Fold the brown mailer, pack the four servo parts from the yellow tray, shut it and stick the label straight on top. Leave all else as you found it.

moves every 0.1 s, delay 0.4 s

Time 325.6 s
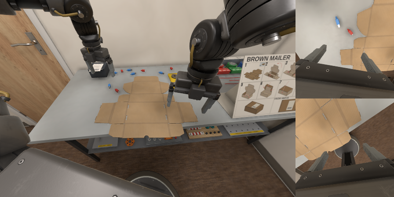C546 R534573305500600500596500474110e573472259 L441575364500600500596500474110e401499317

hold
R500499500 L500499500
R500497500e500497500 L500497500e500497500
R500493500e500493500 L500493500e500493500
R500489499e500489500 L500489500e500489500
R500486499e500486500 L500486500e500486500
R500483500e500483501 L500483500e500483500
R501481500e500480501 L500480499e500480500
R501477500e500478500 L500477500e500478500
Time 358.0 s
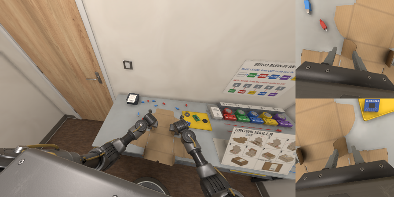C546 R558694342507595531597500476028e571645249 L505694355507595531597500476034e446645283

R541511472495500500500 L450511492496500501500
R541511472495500500500 L451511493496500501500
R542512472496500500500 L450512493496499502500
R539515473496500501500 L453514494496499502500
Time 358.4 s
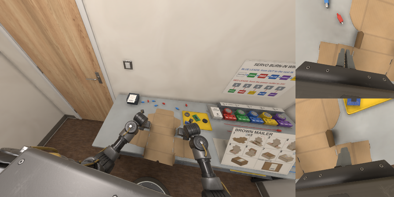C546 R572693329505597525597501477000e569648238 L487693350506597525597500476000e441648272

R532526478496501501500 L461526495496500502500
R522536484496501501500 L473536496496500501500
R512535492497500500500 L486535497497500501500
R503525499 L497525498
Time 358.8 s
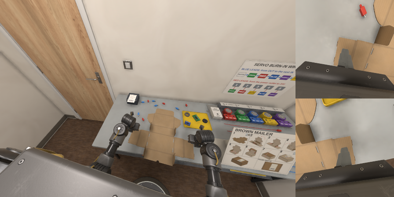C546 R587698319505598520597500477000e568649233 L469698347504598520597500476000e440650265

R496512501 L505512499
R492503501 L507503498
R494496500 L505496499
R497492501 L502492499
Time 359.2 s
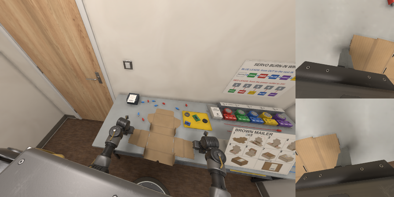C546 R594711313503599515597500477000e571649231 L460712346503599515597500476000e437650263

R497487501503500499500 L504486500503500499500
R495482502506500499500 L506482499506500498500
R491479501508500499500 L508480497507500498500
R488479502508500499500 L510480496508500498500
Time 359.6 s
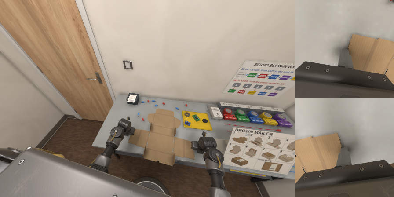C546 R593712313504599515597500477000e571650231 L461712346503599515597501476000e436650264

R486482503507500499500 L513482496507501498500
R488487503506499499500 L513486497505501498500
R499499501501499501500 L502498500501500499500
R511512498496500502500 L489512503496500500500
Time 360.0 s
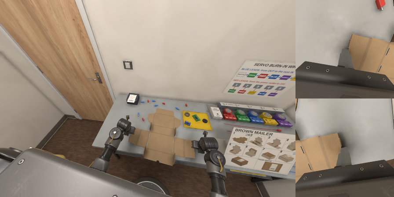C546 R591703314507597524597499476000e569650225 L463703345504597525597502477000e434651259

R516523497493500503500 L485523505492500501500
R514527498492500502500 L487527504491500501500
R508524499492500502500 L492523502492500501500
R501515499495500501500 L498515500
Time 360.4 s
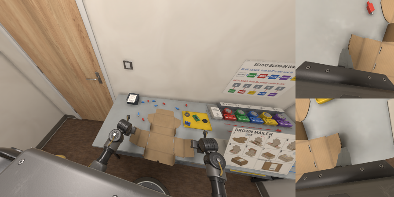C546 R591702314507596526597499476000e569650225 L463702345505596527597502476000e433651258

R496503500503500499500 L504502499503500500500
R494491500510500498500 L505491498510500498500
R490481500512500497500 L508482496513500497500e481501481
R488476501512500497500 L511477496512500497500
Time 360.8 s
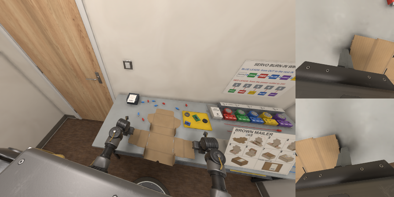C546 R594711313504599516597500477000e571650230 L460711346504599517597500476000e436650262

R484477504512500497500 L516477496512500497500
R480480505512500498500 L521479496511501497500
R477483506509499499500 L524483495509501497500
R474486507507499500500 L527486494506501497500
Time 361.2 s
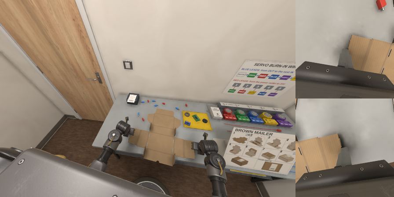C546 R591705314508595531597499476000e570651222 L463705345506595531597501477000e430650257

R472491507 L528491494503501498500
R471495507 L530496494
R469502509 L534504493
R470507508 L532510493
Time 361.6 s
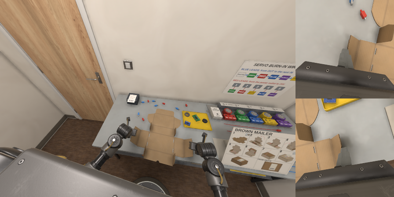C546 R584696316512589543597499476000e575650215 L470697344509589544597502477000e419649258

R492504502503500499500e512498500 L508503498503500499500
R519495495506500499500e509498483 L481494504505500498500
R532485491507499499500 L467485506507500498500
R530480491507499499500 L469480505507500498500
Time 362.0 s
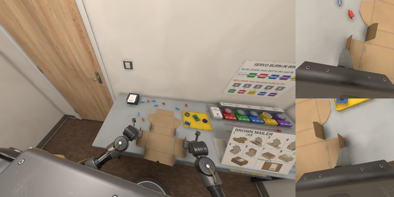C546 R573696318511589544597500476000e578650216 L481696341510589544597501476000e418648263

R518486495 L481485504
R508495499
R502500501 L500500502500500500500
hold
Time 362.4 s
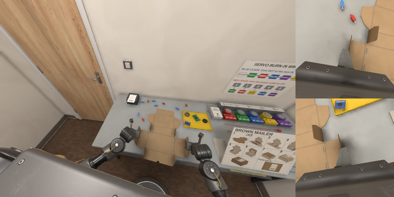C546 R581692316512585552597500477000e581649210 L473692342512585552597501477000e410646261

L500500500
hold
R499499499 L499500499
R499499499 L499500498
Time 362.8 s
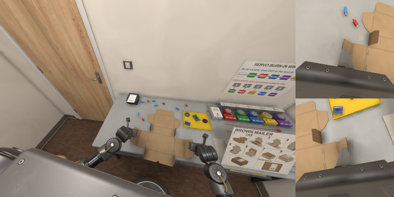C546 R583690315512584553597500477000e581649208 L471690343512584553597501476000e409646259

hold
hold
hold
R490503495501504501534 L504505486501500500534
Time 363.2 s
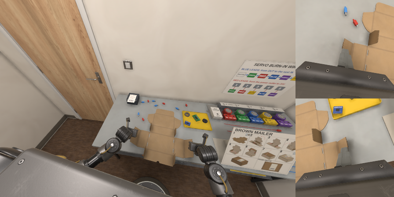C546 R583690315513584553597500477000e581649209 L471690343512584553597501476000e409646260

R480506489502508502500 L509510472502499499500
R477506483505509502500 L512508462504498498500
R478504481508508502500 L515502459506498497500
R477501478510507501500 L519495456509499497500e519508481
R473498475512506500500 L525491452510499497500e534513456
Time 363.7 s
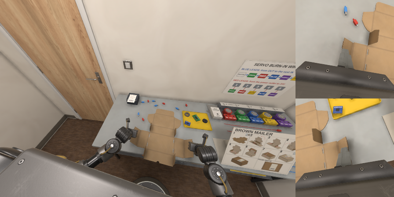C546 R580691314514584553596501473003e584648207 L472692338512584553597501476005e405645261

R466497473512502497500 L529493452511499499500e542512434
R459498473511497494500 L532500453511500500500e542506431
R453503477508492491500 L528516458509501502500
R451509482506488490500 L524531464507502503500
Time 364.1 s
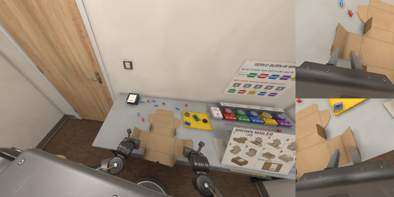C546 R570692306518578561593507464034e583647201 L479692321515577561597498478034e410647254

R465508490503491493500 L516534487504501503500
R485504496 L509530511
L505523523500500500500
L504517519500501500466
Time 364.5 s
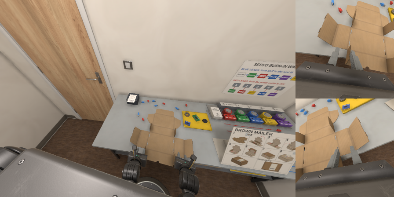C546 R552692296520567572596504471034e570647193 L491695304516568571597502477034e423648234

L502509511
L500503503499500499500
hold
L500500500
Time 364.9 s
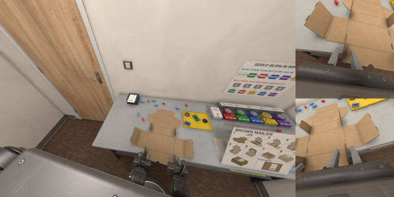C546 R546694294519564574597500476034e568647191 L494705305515567573597505477034e426649236

hold
L500500501499500501500
L501498503491500503500
L501496505481500505500
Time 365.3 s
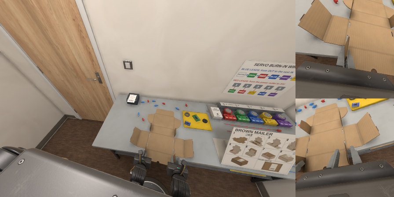C546 R546694294518564574597500476034e569647191 L495708308515567573597504476003e427650238

L501495506475500506500e516504520
R500501502 L501496506474499506500e523504527
R502509511 L502496506473499507500e530502537
R505518521 L503497506472499507500e528500556
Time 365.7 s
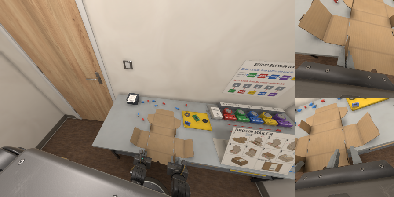C546 R546694294518564574597500476034e569647191 L495707309513573567597504476002e429650241

R506520524 L504498507472499506500e518495568
R505517520500500500466 L502499508473500506500e512493560
R502509512 L499499506481500505500e508494534
Le506498509
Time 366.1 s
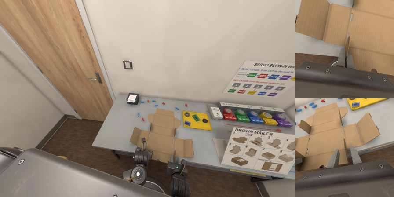C546 R547696297519564574597500476034e569648195 L496705311506593537597504474002e438651255

R500499499
hold
R499500500
hold
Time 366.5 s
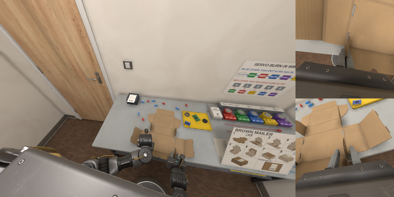C546 R548702303519564574597500476017e570649199 L496704313499600509596503473002e441649270

L500501500498499500500
hold
hold
L501501499499500500532
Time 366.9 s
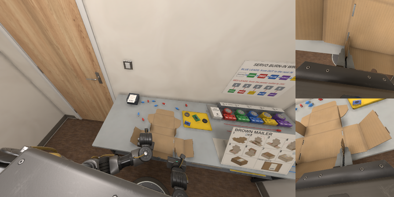C546 R549702303518564574597500476002e570649200 L496704313499600509596503473002e441649271

hold
hold
hold
hold
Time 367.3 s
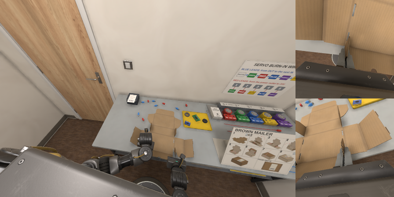C546 R549702303518564574597500476002e570649200 L496704313499600509596503474002e441649271

hold
hold
Le496501499
Le493502494
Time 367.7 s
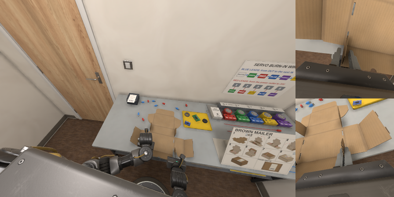C546 R549702303519564575597500476002e570649199 L496705313499600508596503474034e442649270

L499500500e492502490
L499500500500500500500e493502489
L500500500e494502489
Le495502489
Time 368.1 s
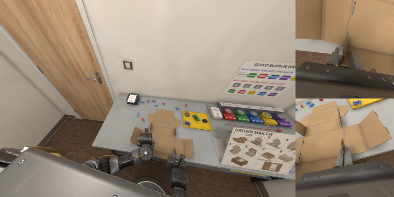C546 R548702303519564575597500476002e570649199 L496704313499600508596503474034e440649270

Le496501490
L501500503500500500500e499501492
L506498523497499502500e518499508
R500501500498500501500 L512497546494499504500e540493529
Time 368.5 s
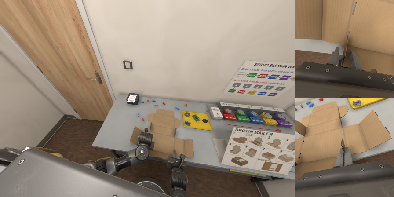C546 R549702303519564575597500476002e570649199 L496704313499600507596503474034e439650266

R501503504489500503500 L516496561493498505500
R502505509479500505500 L518496564492498506500
R502506511473500506500e498504535 L517496563492498506500
R502508510472500506500e496504540 L516496563493499505500
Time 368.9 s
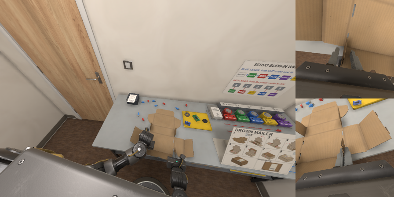C546 R549702304519564575597500476002e571649200 L498704319497600505597504475034e446649269

R502510510472500506500 L512499549496499503500
R503512509472500507500 L508501532
R503514508472500506500 L504502516e508487516
R502515506474500506532 L501501507501500500466e500496506
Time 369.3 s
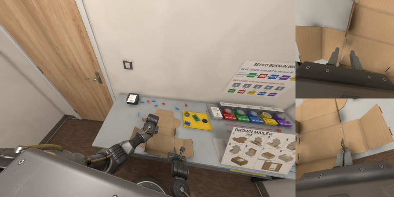C546 R549703307513583554597500476002e569651212 L505703345488599493597510476034e468636292

R501513503483500504500
L500500501500500500500
R501501501500500500500 L500499500
hold
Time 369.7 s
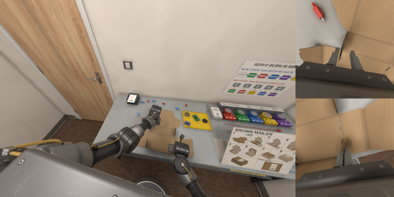C546 R550705310504598517597500476002e563650231 L508703356486599490597511477034e474629300

hold
R500499502 L499500500501500500500
R503494516497500501500 L498499498510500498500
R507487531492500502500 L497497494520500496500
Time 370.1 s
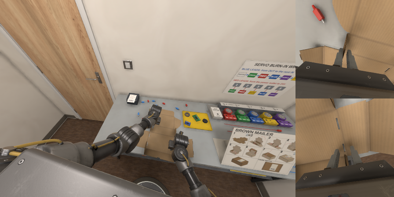C546 R550708310501600506597500476034e560649233 L508703356486599491597511476003e473629300

R509482541490500502500 L497496489525500494500
R509482542490500502500 L497496489526501494500
R509483542490500502500 L498498489526501494500
R510483541490500502500 L498499488527501494500
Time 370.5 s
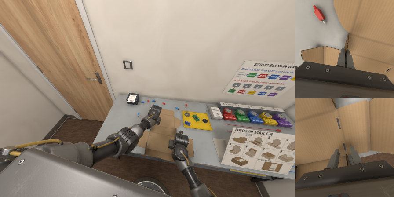C546 R551707314501600504597500476034e559648240 L507702356488599499597511478002e467635293

R507488528493500502500 L499500488527501493500
R503495511 L498501488525501493500
R502503508 L498501491518500496500
R505506515501500500466
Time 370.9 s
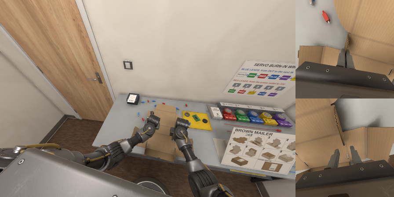C546 R555700332498599489597500476034e558637265 L507701352497594535598510481002e449645283

R504506514 L500500500502500500500
R502503508
hold
hold
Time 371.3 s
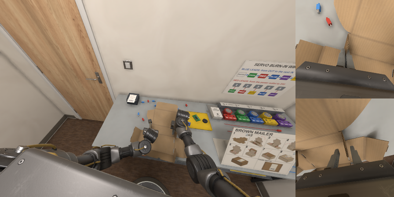C546 R557698339496599485597500476034e558632273 L506700348503580560598508484002e440645283

hold
hold
R499500500
hold
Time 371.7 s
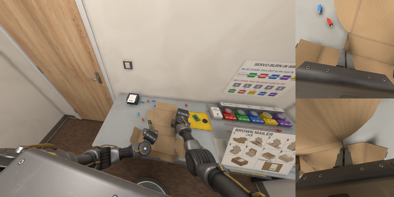C546 R558699341496599484597500476003e557630274 L505701347503580560598509484002e439645282

hold
L502500500501501499532
hold
hold
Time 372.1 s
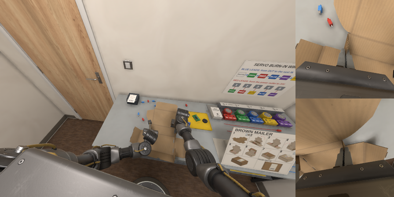C546 R558699341496599484597500476002e557631275 L505701348503580560598509484002e439645283

L500500500
hold
hold
L499498498499500500500
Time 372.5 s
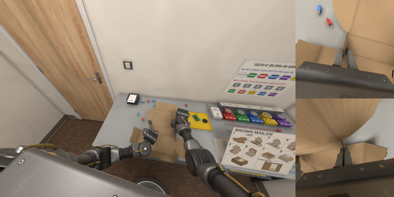C546 R558699341496599484597500476002e557630275 L506701348504580560598508483029e439645283

L499482487490500503500
R500501500502500499500 L498464472480499504500
R500500496511500497500 L493459462479492496500
R499499491521500495500 L486467458483483486500
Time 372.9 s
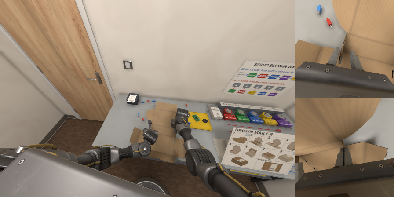C546 R558699341496599484597500476002e557630275 L506701348504580560598508483034e439645282

R496499486527500494500 L482474458487477482500
R495499485529500493500 L483476458488476481500
R495502485529500493500 L485480464488475481500
R496504487528500493500 L488484470487474482500e479505483
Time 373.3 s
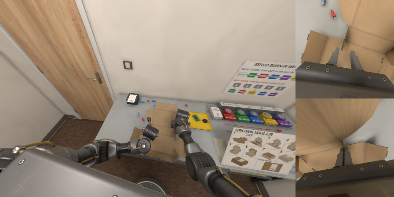C546 R557699339499600497597500476002e557637264 L502687333504592539600498493034e433642290

R497505488528500494500 L492489477487473484500e486507478
R498505488527500494500 L494493482488472487500e492508475
R498503490518500496500 L497498488489472490500e498507480
R498502495508500498500 L500503493490470494500e502504492
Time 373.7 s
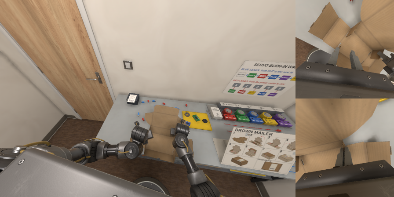C546 R556699334509593536597500476002e559648240 L496678319518595527592474530034e422642288

R499501500 L503510498491469498500e505498508
L504514502493468502500
L505517504495467505500
L505519503496467507500
